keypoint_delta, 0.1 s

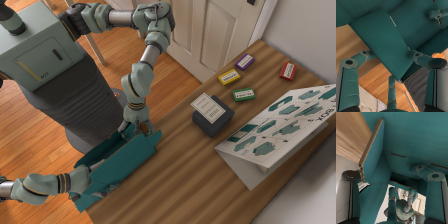R -255 761 119, 74 61 27, -28 -8 96, 72, tips 0 -39 146, 38 30 146, -39 22 146. L -176 752 283, -18 95 -25, -78 -29 -56, 82, tips 0 51 147, 42 -24 147, -41 -24 147. Base. Camera 804, -7 90 43, 100 7 0

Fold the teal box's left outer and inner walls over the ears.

R501521502506499477496501514t500501500i540485495m500500500 L523514506470471494449500487t500501500i497501500m503502500 B500500500
